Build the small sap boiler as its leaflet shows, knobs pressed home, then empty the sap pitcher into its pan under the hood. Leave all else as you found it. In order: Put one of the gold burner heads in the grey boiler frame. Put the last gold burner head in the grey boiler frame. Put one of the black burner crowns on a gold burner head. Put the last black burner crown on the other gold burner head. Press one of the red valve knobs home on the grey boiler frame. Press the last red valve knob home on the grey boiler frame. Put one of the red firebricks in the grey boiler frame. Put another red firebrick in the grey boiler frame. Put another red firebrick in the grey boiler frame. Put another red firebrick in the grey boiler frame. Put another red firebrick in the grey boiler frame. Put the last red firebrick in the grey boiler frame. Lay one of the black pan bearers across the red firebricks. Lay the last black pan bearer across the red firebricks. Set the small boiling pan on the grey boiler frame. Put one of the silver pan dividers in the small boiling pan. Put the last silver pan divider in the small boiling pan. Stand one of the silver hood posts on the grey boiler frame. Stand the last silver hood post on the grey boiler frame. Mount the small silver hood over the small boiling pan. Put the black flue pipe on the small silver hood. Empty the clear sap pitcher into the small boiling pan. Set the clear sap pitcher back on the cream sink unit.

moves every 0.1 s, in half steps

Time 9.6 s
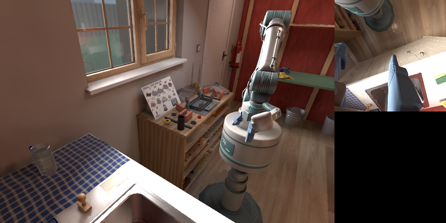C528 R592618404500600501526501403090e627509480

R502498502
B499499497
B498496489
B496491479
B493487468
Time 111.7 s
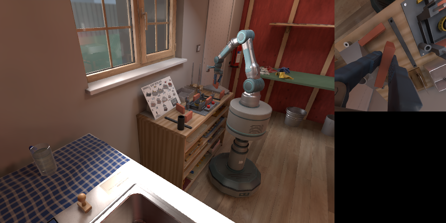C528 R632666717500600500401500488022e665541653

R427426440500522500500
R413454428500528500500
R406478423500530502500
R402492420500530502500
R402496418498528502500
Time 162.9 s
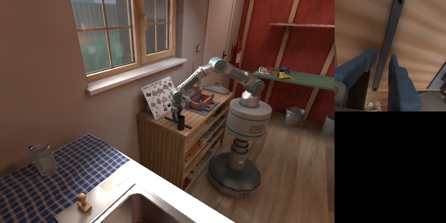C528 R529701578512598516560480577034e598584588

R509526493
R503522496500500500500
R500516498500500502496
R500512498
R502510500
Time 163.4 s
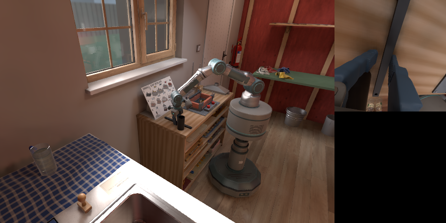C528 R529705576512598515560481578032e597586587

hold
R502508502502500498468
hold
hold
hold
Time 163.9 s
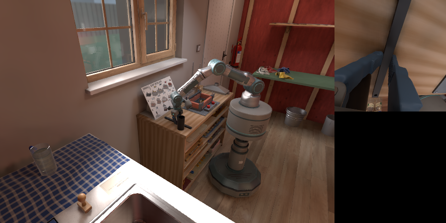C528 R529706576512598516560480577020e596587587

R504488503
R504464503
R502442500
R502434500
R502452500
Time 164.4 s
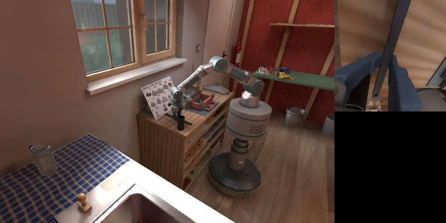C528 R530696577512598516560480577020e599582587

R500476500
hold
hold
hold
R504470503
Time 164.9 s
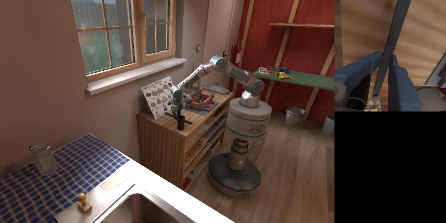C528 R529695577513598516560479577020e600581588

R507444505
R518418517498502502500
R534408531500508500500
R557418554500526500500
R577440571500542500500
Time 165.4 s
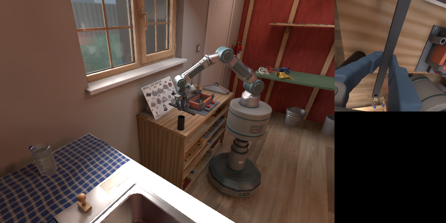C528 R539675585513598514570480569020e609566593

R587464585498548498500
R591478587498546498500
R593486587500544498500
R593486587500544498500
R593484587500544498500
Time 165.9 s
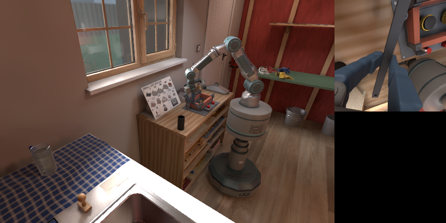C528 R563671609518598506592481533020e625549607

R593484587500546498500
R593486587502546498500
R593486587502544498500
R593486587500542498500
R593484587500544500500
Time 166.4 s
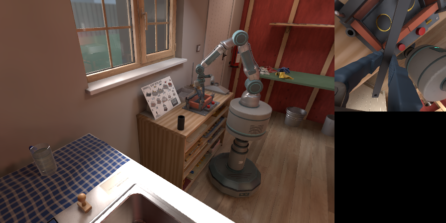C528 R588668632520598497598480493020e641540619

R591484587502544500500
R591486585502544498500
R591486585502544498500
R591486587502544498500
R586488580502540498500
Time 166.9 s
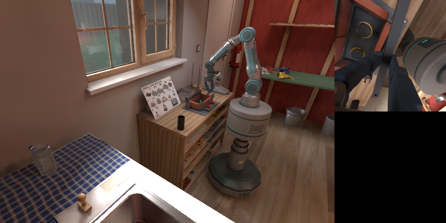C528 R612665655517598490586480453020e657535626

R573494569502534498500
R547512543502522498500
R520528519
R504528503
R502516498
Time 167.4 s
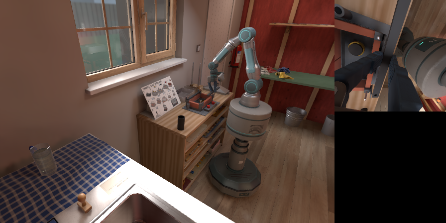C528 R620671663516598488579480443020e659535632

R502504498
hold
hold
hold
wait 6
R482496483
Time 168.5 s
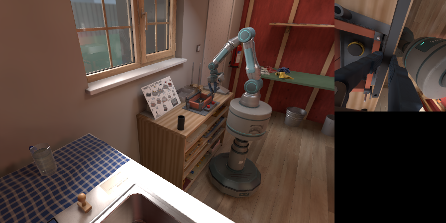C528 R620671663516598488579480442020e658535632

R460496468500502500500
R445498456
R442498454498500500500
R445498456
R453498461
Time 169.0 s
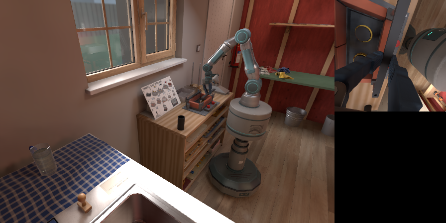C528 R605672652518598488579479442020e650537630

R471502474500500500500
R487506488
R497510495
R500510498
R502512498
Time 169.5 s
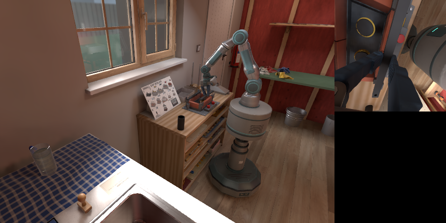C528 R602675650518598488579479442020e646539630

R502512498
hold
hold
hold
R502510498
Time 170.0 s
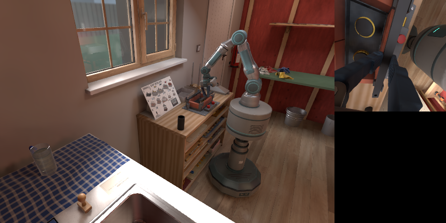C528 R602677650518598488579479442020e644540631

R500524498
R500530500
R500526500
R500514498
hold
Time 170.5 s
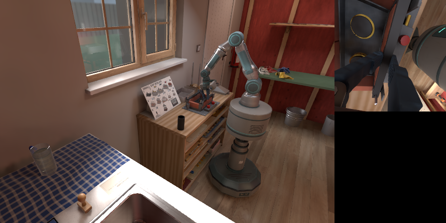C528 R602684650518598488579479442020e640543633

hold
R502500498500500500515
R502500498500500500510
hold
hold
R502496498
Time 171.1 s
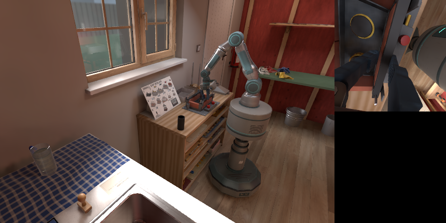C528 R602685650518598488579479442030e639543633

R505494497
R505482497
R505464497
R499454504500510502500
R490454513500528502500
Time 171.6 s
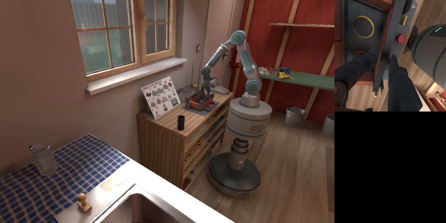C528 R602678650517598488577479440030e644540631

R481466524502544502500
R474484529504558503500
R471496532504564503500
R471498534504566503500
R471496536504566503500
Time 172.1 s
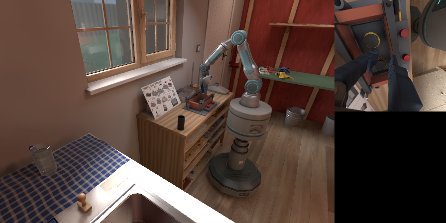C528 R595674658508598484536482409030e645541635

R471496534506566503500
R469498534506566503500
R471498534506566503500
R471496538506566501500
R471496536504566501500
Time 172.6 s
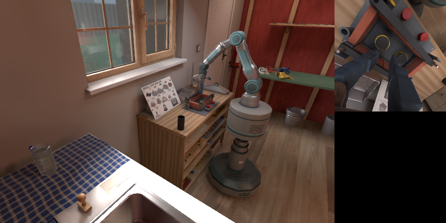C528 R586674669498599487475487404030e644543639

R471498536504566501500
R473498537506566499500
R473496537506566499500
R473496535504566499500
R473498537505566497500
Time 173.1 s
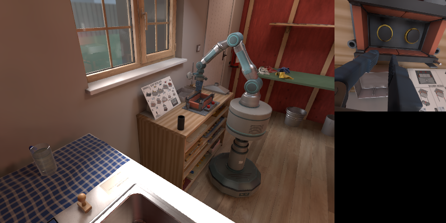C528 R578674679494600494423491437030e640546642

R473498537505566497500
R473498535503566496503
R473496535502566498500
R473496537503566496497
R473496537503568496500
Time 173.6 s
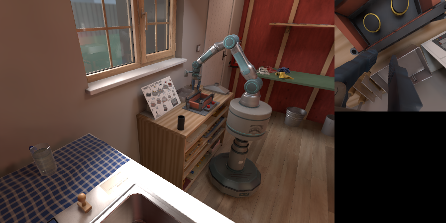C528 R570674689496600499400496494033e634551647

R473498535501568496500
R475498533501566496500
R478506531500558498500
R480520526500548498500
R488534516500532498500
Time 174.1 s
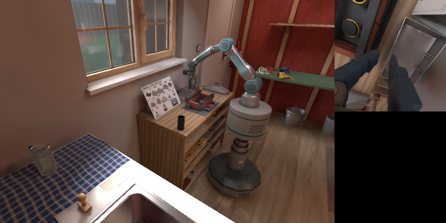C528 R563677698500600500413500549029e628558652

R495542505500514500500
R500538500
R502524498
R502510498
hold
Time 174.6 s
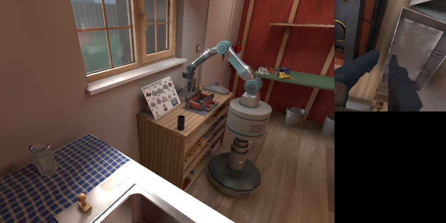C528 R562685699500600500416500554029e624563655

R503500496
hold
hold
hold
R507514495500498500500
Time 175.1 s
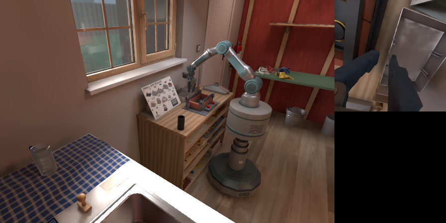C528 R563686699500600500416500554029e624563655

R509532493
R507546493
R503548496
R503558496
R505580497
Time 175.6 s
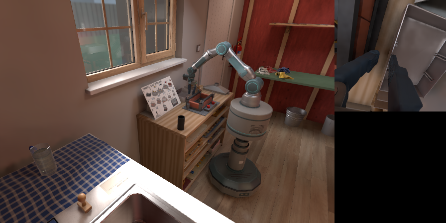C528 R563691698498600501416498553029e622565656

R505596495
R494506503500500498500
R494504503498500498500
R495506503
hold
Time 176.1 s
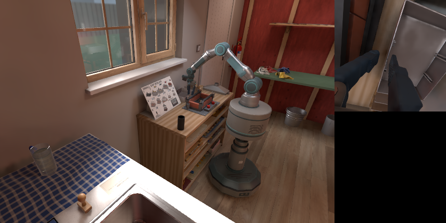C528 R562693700499600500415499553029e622566657

hold
R507478493500500500487
R507466493
R509462493500500498500
R509466493500500498507
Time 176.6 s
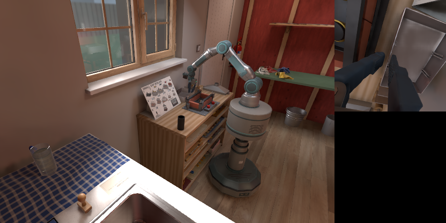C528 R563686698499600501415499553016e625562655

R505480495
hold
hold
hold
hold
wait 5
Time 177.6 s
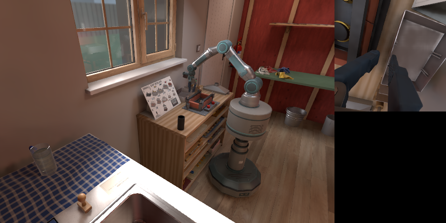C528 R564685698500600500415500553028e625561654

R500516502
R497536506
R499550504
R502552500
R502552498500500500500
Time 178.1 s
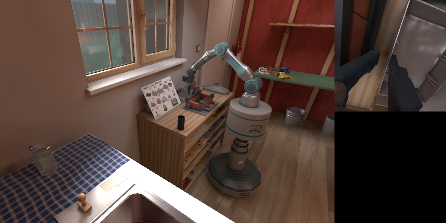C528 R563696699500600500415500553028e621567657

R502550498
R505544497
R505532497
R505516497
hold
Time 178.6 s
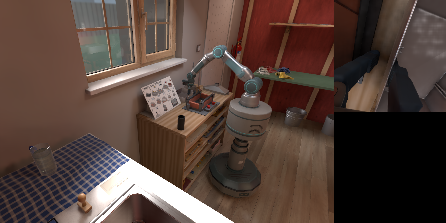C528 R563705699500600500415500553028e618572659

R502502498500500500472
hold
hold
hold
hold
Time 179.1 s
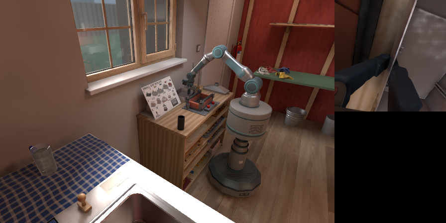C528 R564705699500600500416501554003e618573660

R502502498
R502490498
R502466498
R502444498
R498434500
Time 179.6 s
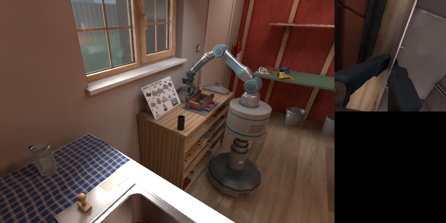C528 R564699699502600499415503553003e619570658

R500442498
R500464500
hold
hold
R500492498503502506500
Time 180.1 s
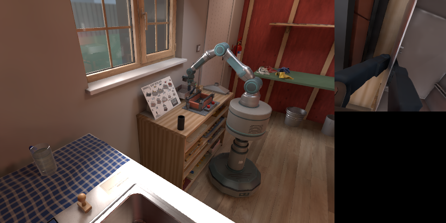C528 R564694699502600499416502553003e621567657

hold
R502490500505500507500
R500490500
hold
R500478498
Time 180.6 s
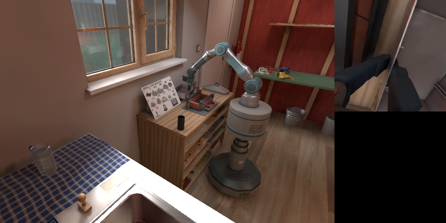C528 R564694698501600500416501554003e622566656

R502454500503500506500
R500428500
R502412498
R500406498
R500406498
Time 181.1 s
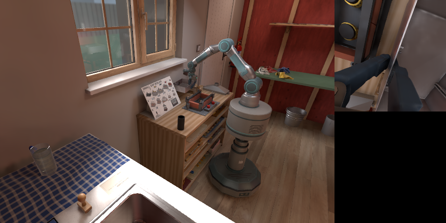C528 R564675698500600500416500554003e628558652

R503406496
R505404495
R510406487
R519412476
R529424464
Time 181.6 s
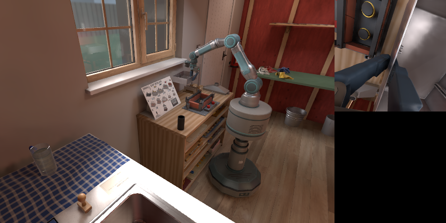C528 R567653695500600500416500554003e637549645

R541438451501502504500
R549454440
R553470435501504504500
R554482433
R556490433501502504500
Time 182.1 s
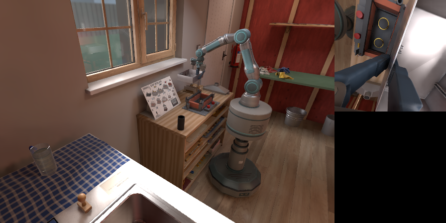C528 R580645678499600500417499556003e651538633

R556492433501502504500
R556492431
R556492431502502502500
R556494431
R554500433501502504500
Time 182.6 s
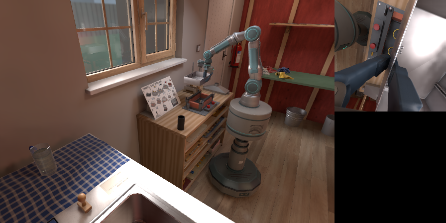C528 R595646660500600500418499558003e665532622

R551512436501504504500
R543530449
R529548468
R515558482
R505562493
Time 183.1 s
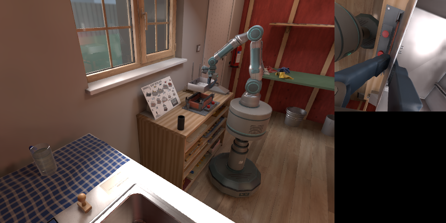C528 R603659650500600500419500559003e668531619

R503558496
R502552498
R502536498
R502520500
R502504500
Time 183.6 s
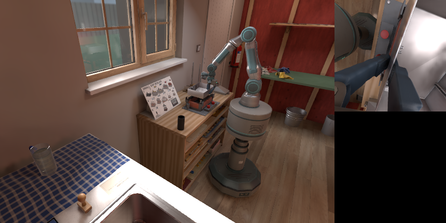C528 R603672650500600500419500559003e659534623

hold
R500492498
hold
hold
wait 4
R502498502503500506500
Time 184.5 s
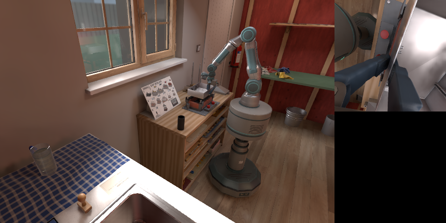C528 R603672650500600500419500559003e658534624

R501506504
R501508504
R502508502
R502512500
R502516498
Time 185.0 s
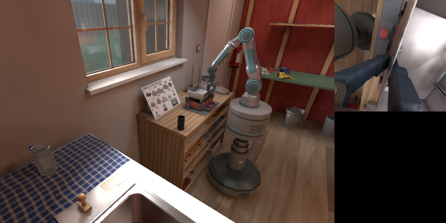C528 R603676651499600500419499559003e655535626

R500520498
R500518498
R502508498
hold
hold
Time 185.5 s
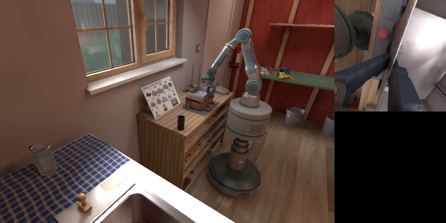C528 R603681651499600500419499559003e651537627

R502504500500500500514
R500504500500500500512
hold
hold
hold
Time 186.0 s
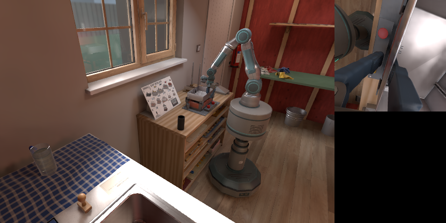C528 R603681651500600500419500559018e651537628

R498500502
R498488502
R500468500
R504440499
R504414499
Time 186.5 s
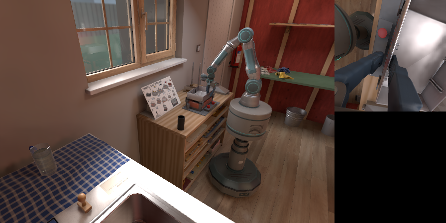C528 R602674651499600500419499559018e656535625

R498410514500492500500
R488426543500476500500
R475452577500460498505
R466480604500448498500
R462496616502442498503
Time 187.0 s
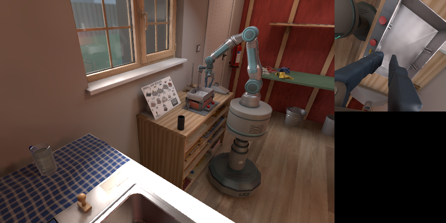C528 R597658666499600499406499535019e660534627

R464498618502440500500
R464496618502438500500
R463498620504438501500
R463500620504438501500
R464498618504440501500
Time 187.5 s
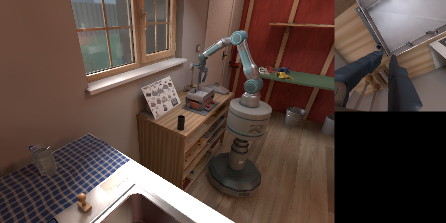C528 R587658699500600499402500479021e647543645

R462498618502440500504
R462498618502440500500
R464500614504440501500
R467504609504440501500
R472518589502450500500
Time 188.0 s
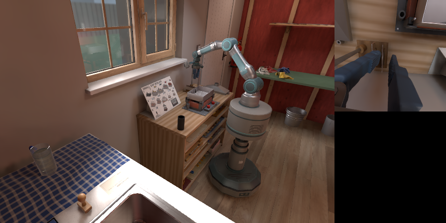C528 R576658731500600500429500429025e637560664

R479538562502468502500
R489554533502484502500
R496562514
R500562502
R502552500
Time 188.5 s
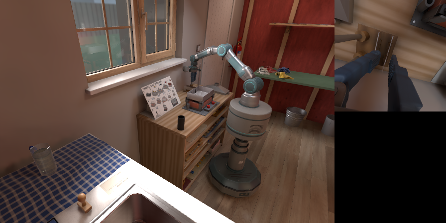C528 R573673740500600500441499419025e632572673

R502538498
R502522498
R502510498
hold
hold
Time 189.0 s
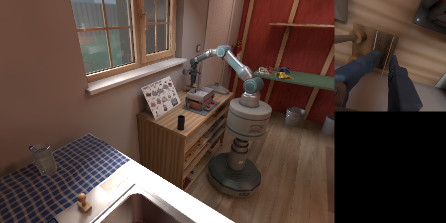C528 R573679740499600500441500419025e631574674

hold
hold
hold
R503496496
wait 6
R493512505
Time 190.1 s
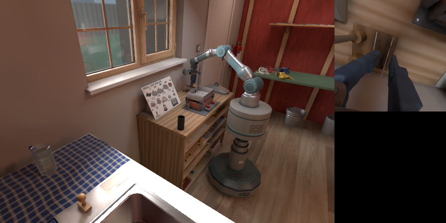C528 R573679740499600500441500419025e631574674

R484530514
R479542517500500498500
R480542515
R486544510
R495546505
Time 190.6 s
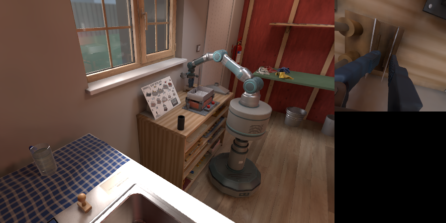C528 R568692744501600500441500419025e626585679

R501542504
R504532503
R504516501
R504502499
hold
